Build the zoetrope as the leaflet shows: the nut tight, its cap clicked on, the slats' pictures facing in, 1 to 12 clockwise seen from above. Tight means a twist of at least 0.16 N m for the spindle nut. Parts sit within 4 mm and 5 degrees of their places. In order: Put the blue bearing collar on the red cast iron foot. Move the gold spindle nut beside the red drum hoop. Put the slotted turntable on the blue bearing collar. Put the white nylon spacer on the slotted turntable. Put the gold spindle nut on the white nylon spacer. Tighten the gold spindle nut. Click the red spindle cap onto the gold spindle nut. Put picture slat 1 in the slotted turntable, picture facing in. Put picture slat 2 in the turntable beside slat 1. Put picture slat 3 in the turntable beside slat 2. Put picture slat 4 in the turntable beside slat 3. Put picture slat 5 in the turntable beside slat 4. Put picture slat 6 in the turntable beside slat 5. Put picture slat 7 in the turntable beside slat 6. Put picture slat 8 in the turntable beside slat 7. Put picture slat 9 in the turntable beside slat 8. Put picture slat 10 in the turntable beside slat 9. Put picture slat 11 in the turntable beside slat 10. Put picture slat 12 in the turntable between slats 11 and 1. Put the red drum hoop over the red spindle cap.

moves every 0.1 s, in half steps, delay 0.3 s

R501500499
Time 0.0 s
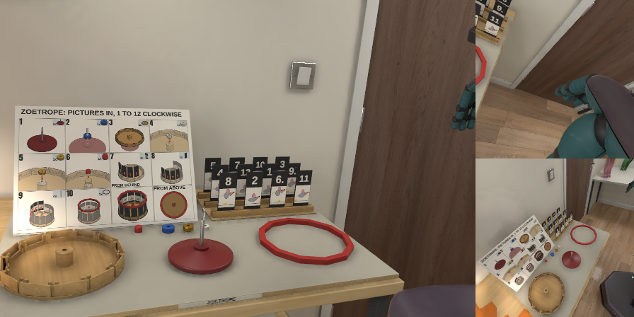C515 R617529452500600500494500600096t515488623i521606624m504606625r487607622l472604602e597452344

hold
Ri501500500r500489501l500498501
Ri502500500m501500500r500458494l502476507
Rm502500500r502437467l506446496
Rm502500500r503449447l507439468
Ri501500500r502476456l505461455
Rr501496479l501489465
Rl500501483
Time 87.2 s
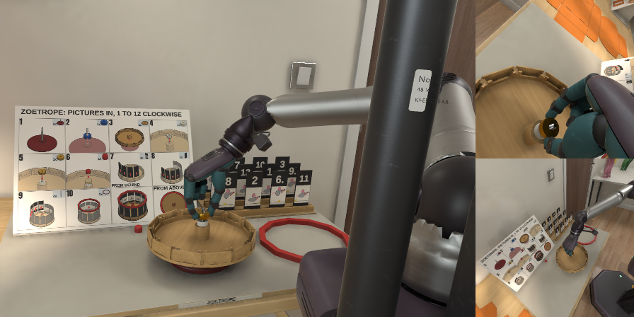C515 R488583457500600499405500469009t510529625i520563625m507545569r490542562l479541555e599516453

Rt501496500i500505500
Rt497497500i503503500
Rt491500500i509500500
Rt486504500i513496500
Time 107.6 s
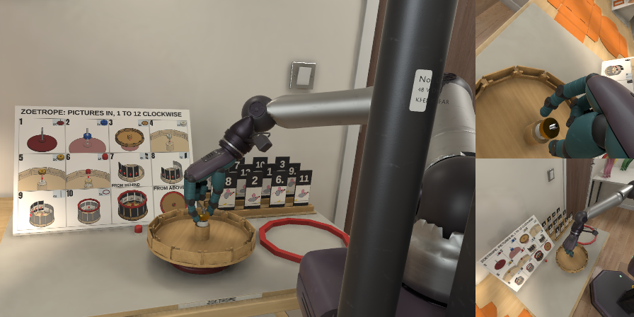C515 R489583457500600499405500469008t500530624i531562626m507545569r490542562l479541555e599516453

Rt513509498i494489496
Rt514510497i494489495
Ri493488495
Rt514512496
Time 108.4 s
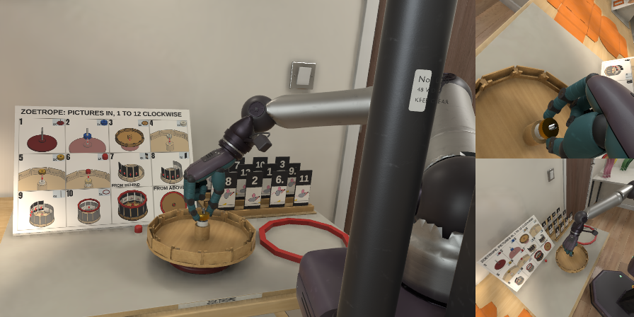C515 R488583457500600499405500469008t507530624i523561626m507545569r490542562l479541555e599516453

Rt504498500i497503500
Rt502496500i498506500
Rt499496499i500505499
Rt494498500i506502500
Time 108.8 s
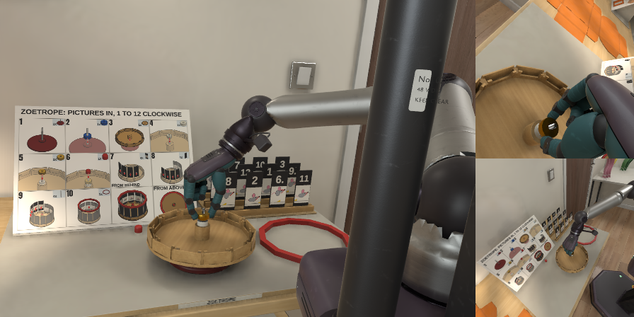C515 R488583457500600499405500469010t515528625i517563626m507545569r490542562l479541555e599516453

Rt488502500i512498500
Rt485506500i514494500
Rt490508500i510493500
Rt499510499i502491499
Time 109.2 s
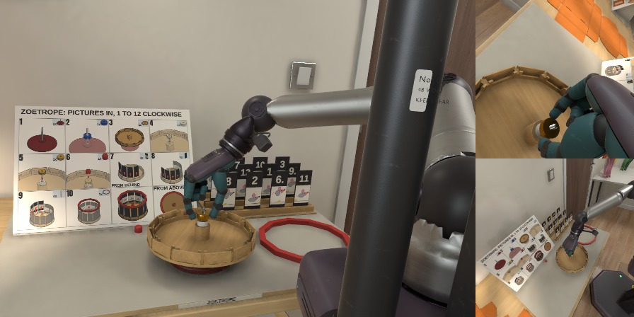C515 R489583457500600499405500469017t514524624i517568625m507545569r490542562l479541555e599516453

Rt508514499i495487497
Rt511515497i492485495
Rt512510499i493489496
Rt512510498
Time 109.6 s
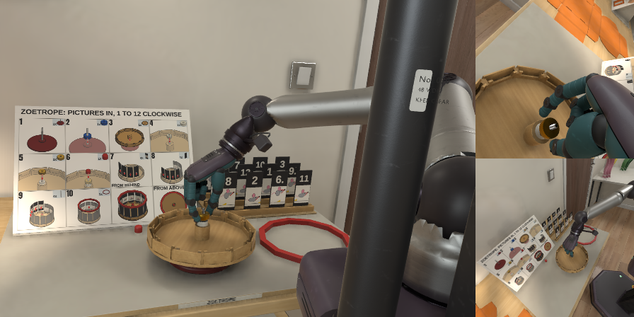C515 R489583457500600499405500469006t501532624i531560625m507545569r490542562l479541555e599516453

Rt513510498i494489496
Rt513511497i494489495
Rt513512496i494488495
Rt513514495i494488494
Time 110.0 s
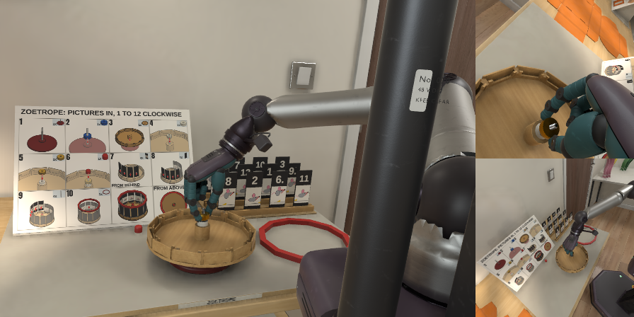C515 R489583457500600499405500469004t504533625i527559625m507545569r490542562l479541555e599516452

Rt513515495i495487495
Ri496486495
Ri498485495
Rt503499499i497501500
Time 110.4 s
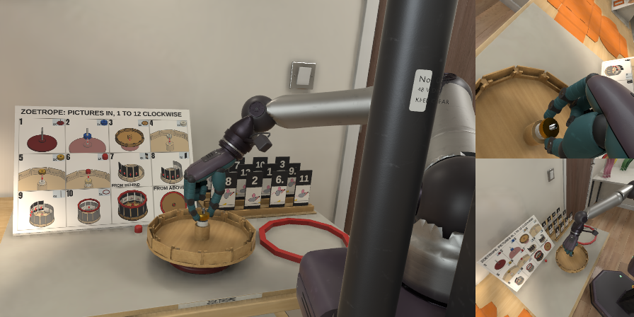C515 R489583457500600499405500469009t509529624i522562626m507545569r490542562l479541555e599516453

Rt502496499i499504500
Rt500496499i500505500
Rt496498500i504503500
Rt490501500i510500500
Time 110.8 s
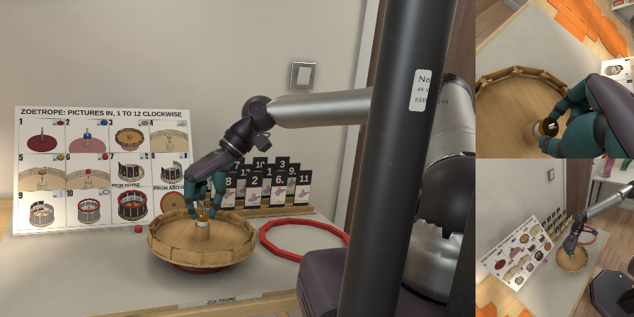C515 R489584457500600499405500469011t516528625i515564626m507545569r490542562l479541555e599516453

Rt486505500i514495500
Rt487507500i512493500
Rt495509500i505492499
Rt504512499i497489497
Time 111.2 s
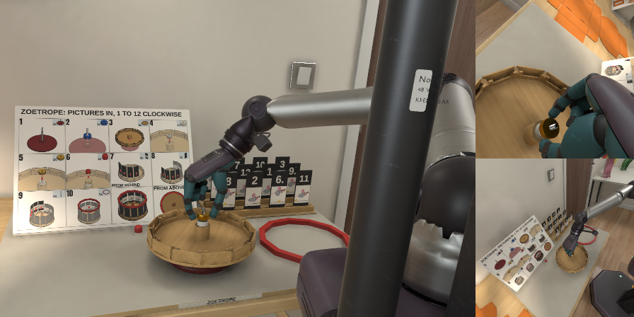C515 R489583457500600499405500469016t509525624i522567626m507545569r490542562l479541555e599516453

Rt510515498i492485496
Rt513510499i493488497
hold
Rt512510498i494489495
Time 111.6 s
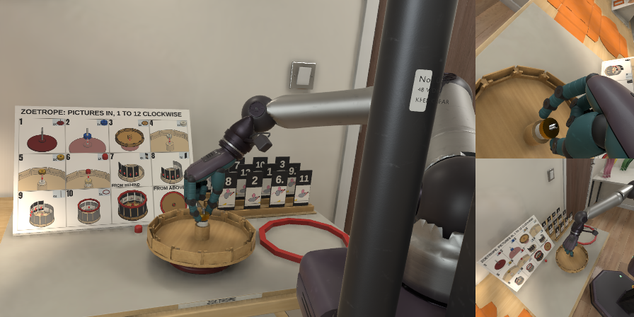C515 R489583457500600499405500469003t501533624i530558625m507545569r490542562l479541555e599516453

Rt512511497
Rt513512496i494488494
Rt513513496i494488495
Rt513514495i494487495
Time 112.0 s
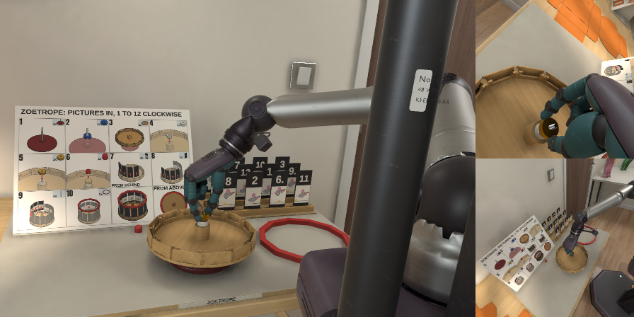C515 R489583457500600499405500469005t505532625i526559626m507545569r490542562l479541555e599516453

Rt512515495i495486495
Rt511517495
Rt504500500i497501500
Rt502498500i498504500
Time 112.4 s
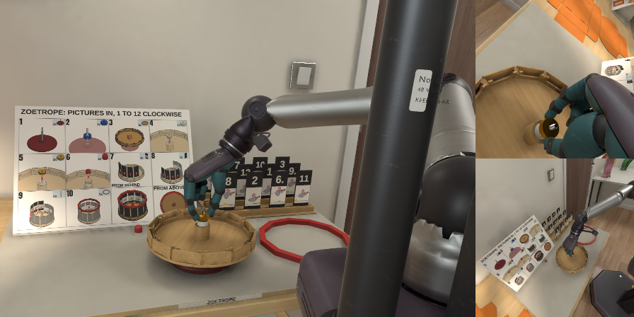C515 R489583457500600499405500469009t510529625i520562626m507545569r490542562l479541555e599516453

Rt501496500i499505500
Rt499497499i502504499
Rt493500500i508501500
R501500499t487504500i513497500
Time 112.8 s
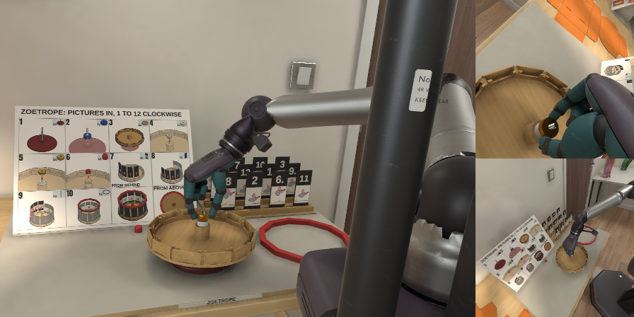C515 R489583457500600499405500469014t515526625i515565626m507545569r490542562l479541555e599516453

Rt486507500i514494500
Rt491508499i508492499
Rt501510499i500490498
Rt509514499i494486497
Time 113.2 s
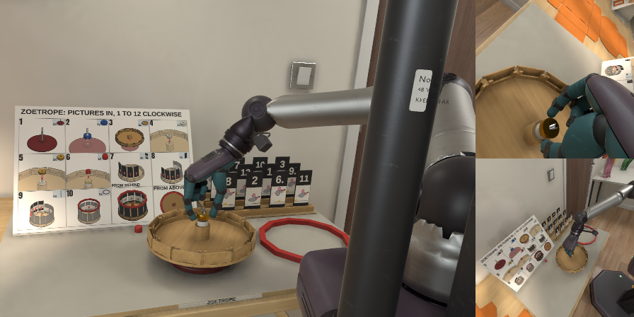C515 R489583457500600499405500469016t509525625i523567626m507545569r490542562l479541555e599516453

Rt511514498i492485496
Rt513509499i494489497
Rt513509498i494489496
Ri494489495
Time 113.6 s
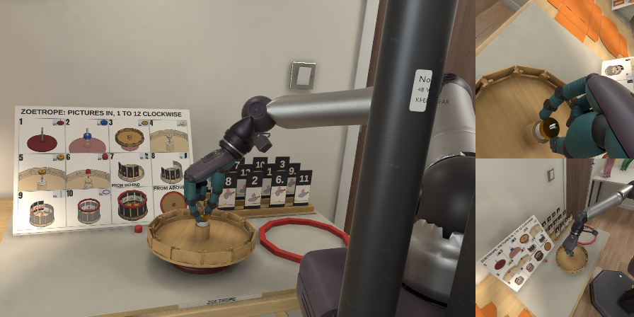C515 R489584457500600499405500469002t502534624i529558625m507545569r490542562l479541555e599516453

Rt513511497i493489495
Rt513512496
Rt513514495i494488494
Rt512515495i495487495
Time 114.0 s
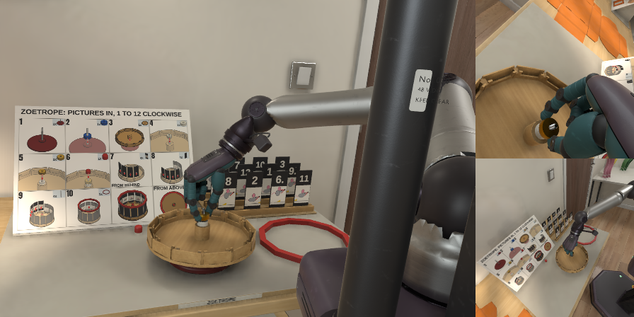C515 R488584457500600499405500469005t505532624i527559626m507545569r490542562l479541555e599516453

Rt512516495i496486495
hold
Rt503499500i497502500
Rt501496499i498505500
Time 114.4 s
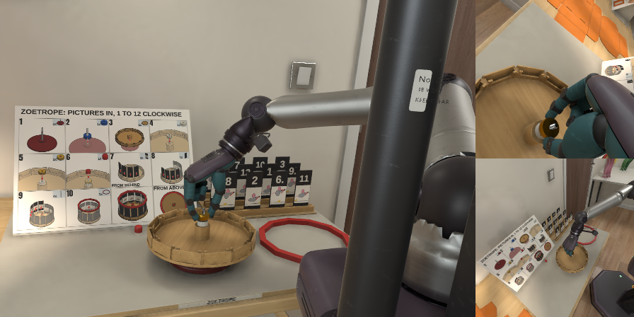C515 R489584457500600499405500469010t511529624i520562625m507545569r490542562l479541555e599516453

Ri500505500
Rt495498500i505503500
Rt489502500i512499500
Rt485506500i514495500
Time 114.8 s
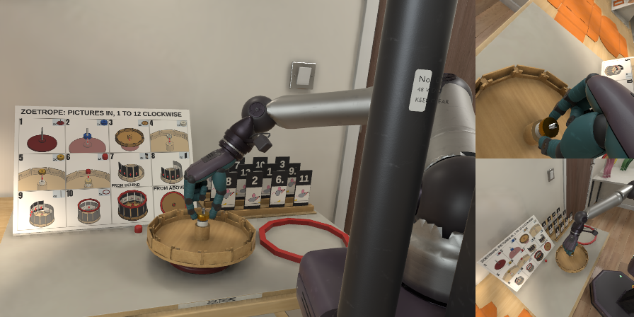C515 R489584457500600499405500469014t515526625i515565626m507545569r490542562l479541555e599516453

Rt489508500i511493500
Rt497509500i503491499
Rt506512499i496487497
Rt511515497i492485495
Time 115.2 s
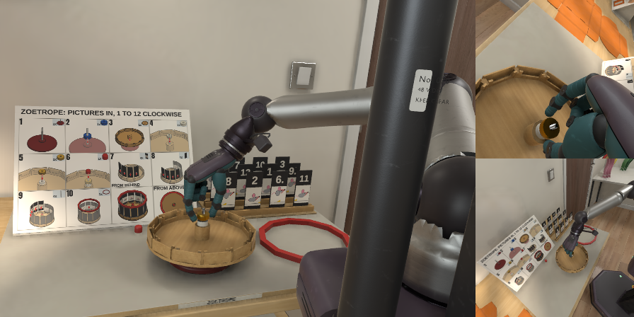C515 R489584457500600499405500469012t503528624i528565626m507545569r490542562l479541555e599516453

Rt513510498i494489496
Ri494489496
Ri494489496
Rt512511497i493489495
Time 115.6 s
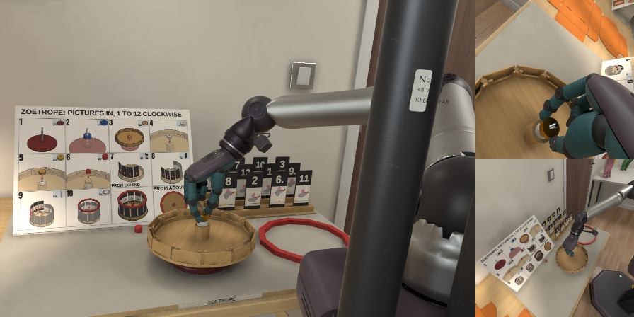C515 R489584457500600499405500469002t502534624i529558625m507545569r490542562l479541555e599516453

Rt513512496
Rt513513496i494488495
Rt512515495i495487495
Rt511516495i496486495
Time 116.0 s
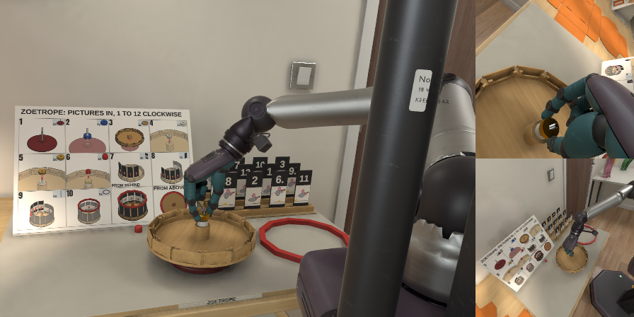C515 R489584457500600499405500469006t505531624i525560626m507545569r490542562l479541555e599516453

hold
Rt503500499i497501500
Rt502497499i498504500
Rt502496500i499505500
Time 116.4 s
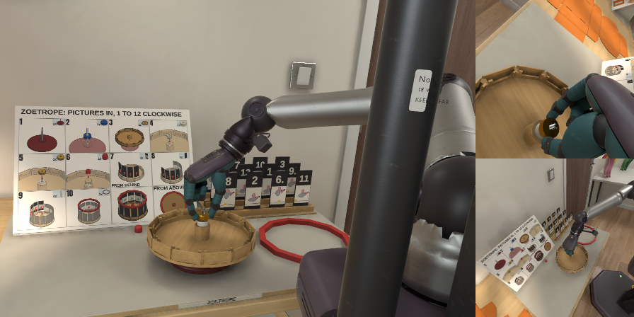C515 R489584457500600499405500469010t513528625i518562626m507545569r490542562l479541555e599516453

Rt498498500i503504500
Rt491500500i509501500
Rt485504500i513496500
Rt486507500i513493500
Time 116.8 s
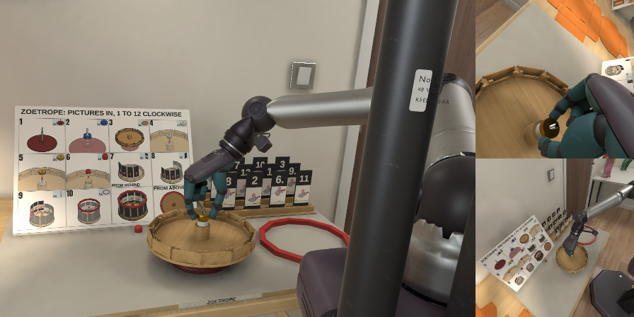C515 R489584457500600499405500469015t516525624i515566626m507545569r490542562l479541555e599516453

Rt493508499i506492499
Rt503512499i498489498
Rt510515498i493486496
Rt511514498i493486496
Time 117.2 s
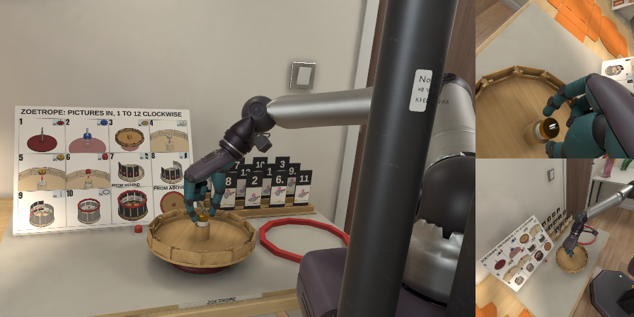C515 R489584457500600499405500469012t502527624i529564626m507545569r490542562l479541555e599516453

Rt513509499i494489496
hold
Rt513510498i493489495
Rt513511496
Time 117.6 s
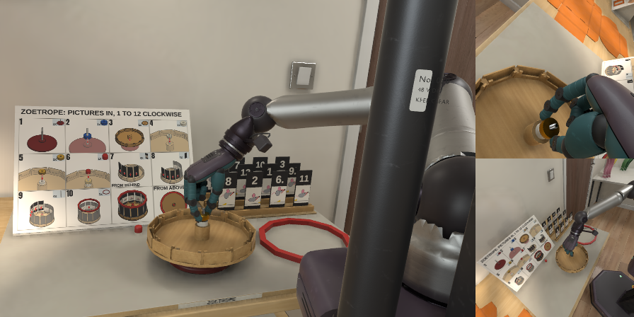C515 R489584457500600499405500469002t502535624i528558625m507545569r490542562l479541555e599516453

Rt513513495i493488494
Rt513514495
Ri495486495
Rt510516495
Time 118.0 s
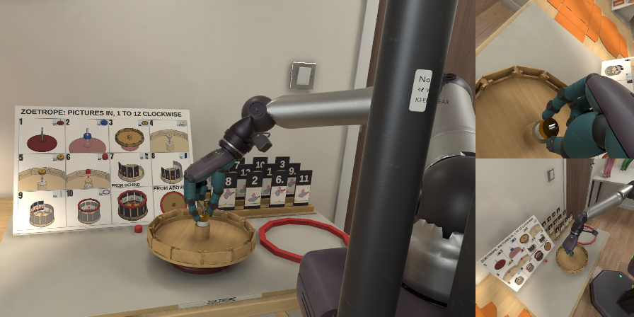C515 R489584457500600499405500469007t506531625i524561626m507545569r490542562l479541555e599516453

hold
Rt505498500i498503500
Rt505495500i499505500
Rt502496500i500505500
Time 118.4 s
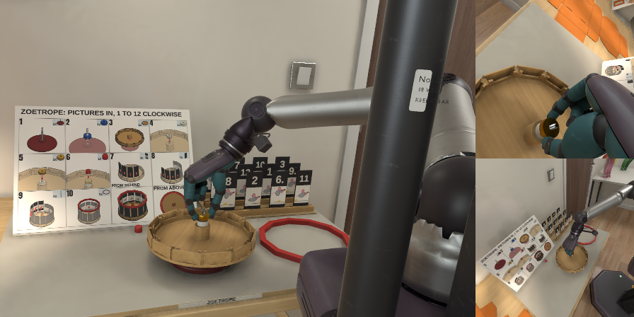C515 R489584457500600499405500469010t512529624i517563626m507545569r490542562l479541555e599516453

Rt495499500i506502500
Rt488503500i512498500
Rt486506500i514494500
Rt490508499i510493499
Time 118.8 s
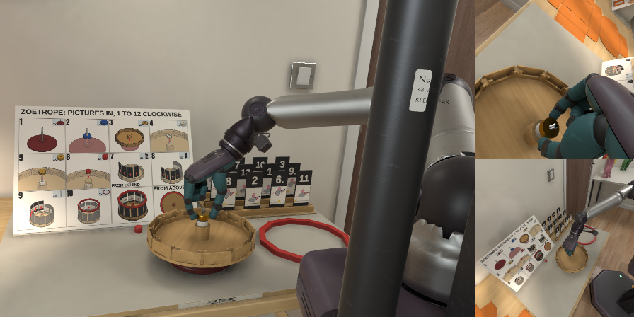C515 R489584457500600499405500469016t516525624i516567626m507545569r490542562l479541555e599516453

Rt499510499i502491498
Rt507513499i494487497
Rt511515498i492485496
Rt512510499i493489497
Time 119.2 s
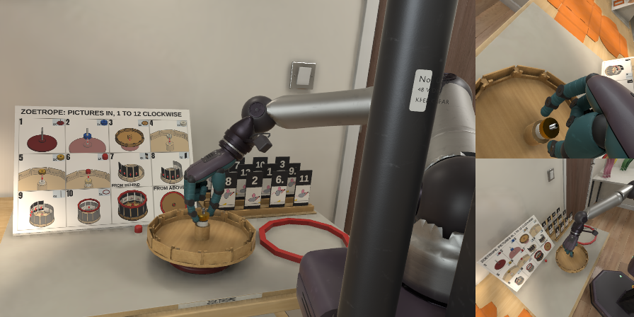C515 R489584457500600499405500469009t501529624i531563626m507545569r490542562l479541555e599516453

Rt512509498
Rt513510498
Rt513511497i494489495
Rt514511497i493489495
Rt515512496
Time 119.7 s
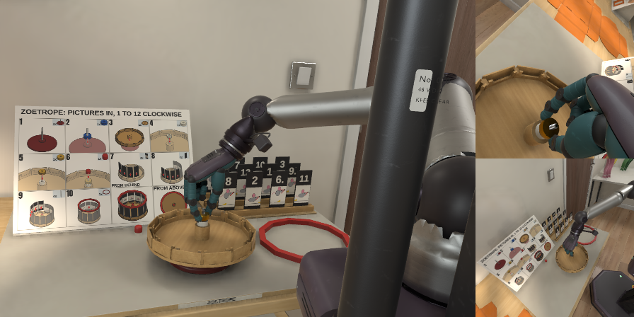C515 R489584457500600499405500469003t503533624i527558626m507545569r490542562l479541555e599516453

Rt516513496i495487495
Ri496486495
hold
Rt509496501i497502500
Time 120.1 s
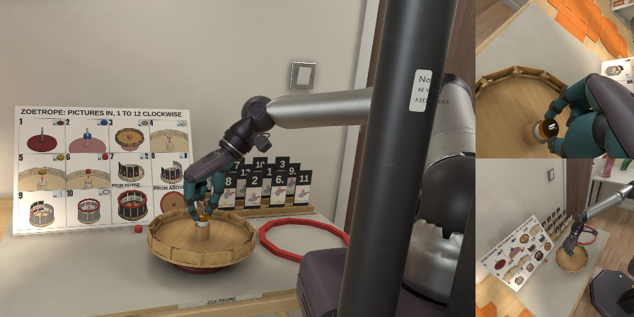C515 R488584457500600499405500469006t506532624i521562626m507545569r490542562l479541555e599516453

Rt509493501i499506500
Rt507493501i500506500
Rt500497500i504503500
Rt491501500i510499500
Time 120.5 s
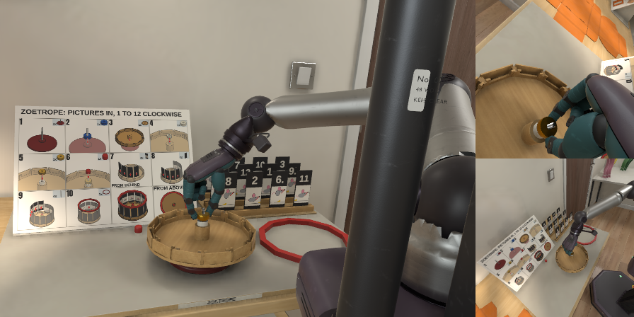C515 R488584458500600500405500469010t509529624i516563626m507545569r490542562l479541555e599516453

Rt486505500i513495500
Rt487507500i512494500
Rt495508499i504492499
Rt505512499i497489498
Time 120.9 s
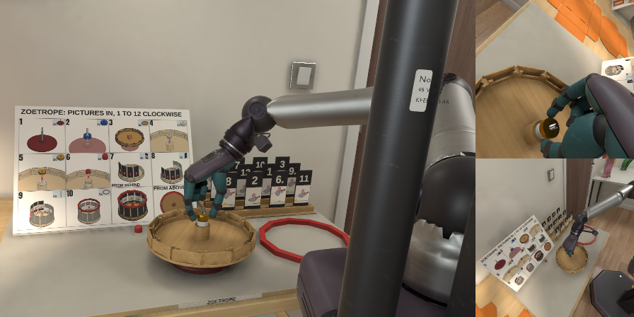C515 R489584457500600499405500469014t506526625i525566626m507545569r490542562l479541555e599516453

Rt511515498i492485496
Rt513510499
Ri494489496
Rt512510498
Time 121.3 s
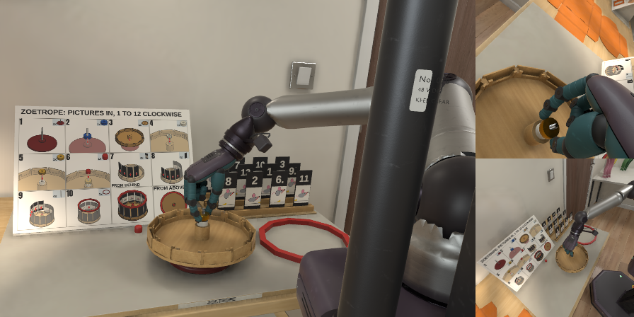C515 R489584457500600499405500469002t502534624i529558625m507545569r490542562l479541555e599516453

Rt512510498i495489495
Ri495489495
Rt513511497i495489495
Ri495489495
hold
Rt514512497i496488495
Rt504498500i498502500
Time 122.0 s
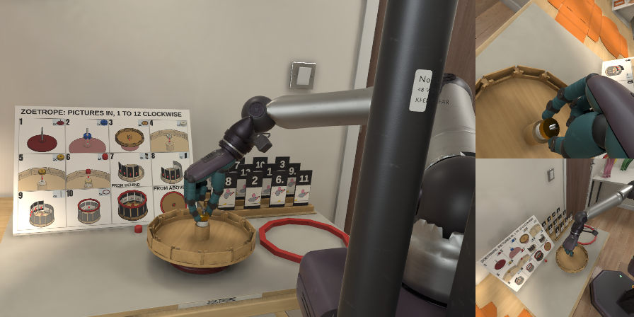C515 R489584457500600499405500469004t504533624i525560625m507545569r490542562l479541555e599516453

Rt503496500i500504500
Rt502494500i501505500
Rt500497501i503503500
Rt497500500i505500500
Rt494503500i506497500
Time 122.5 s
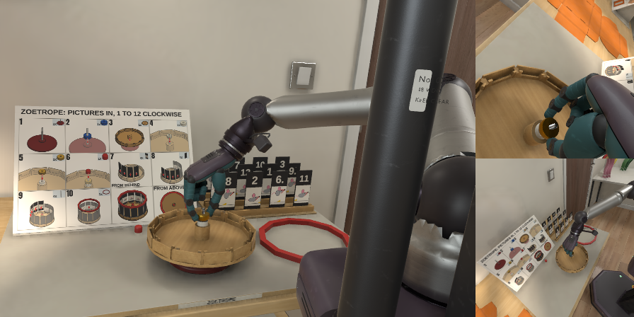C515 R489584457500600499405500469010t506529624i523564625m507545569r490542562l479541555e599516453

Rt494504500i506496500
Rt497505500i502495500
Rt503509500i497491499
Rt510513498i493486496
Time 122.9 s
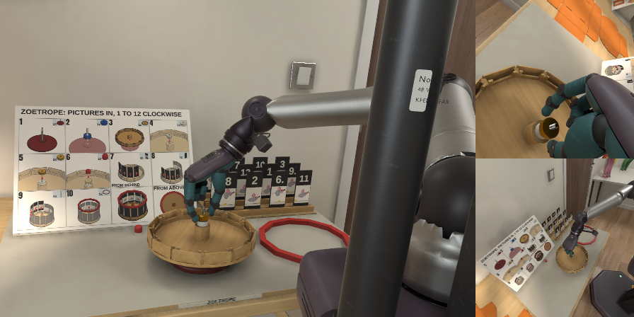C515 R489584457500600499405500469011t502529624i529564625m507545569r490542562l479541555e599516453

Rt511514498i492485495
Rt513509499i494489496
hold
Ri495489496
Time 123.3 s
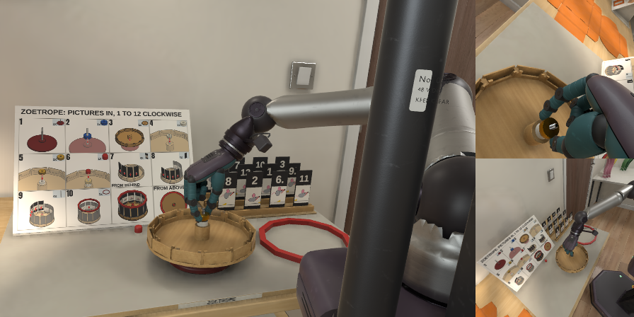C515 R489584457500600499405500469002t502534624i529558625m507545569r490542562l479541555e599516453

hold
Rt512510498
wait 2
Ri495489496
Rt512511498i495489495
Rt501498500i500503500
Rt498496500i502505500
Ri503504500
Rt498498500i503502500
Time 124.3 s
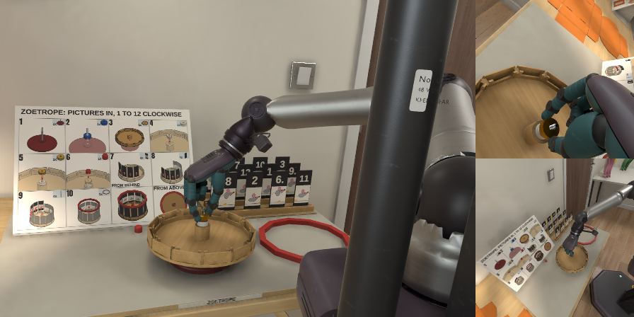C515 R489584457500600499405500469004t504533624i526559626m507545569r490542562l479541555e599516453

Rt497500500i503499500
Rt497502500i503498500
Rt498503500i501497500
Rt502506500i498494499
